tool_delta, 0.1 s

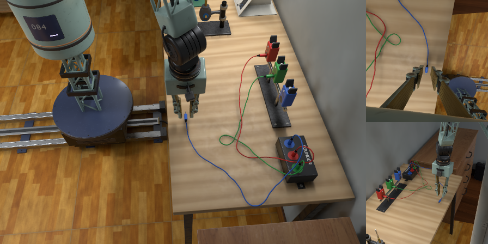R -6 850 629, 0 99 10, -100 0 -4, 28. Camera 920, -2 82 57, 100 2 0

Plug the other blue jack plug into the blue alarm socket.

R500500503500500500500
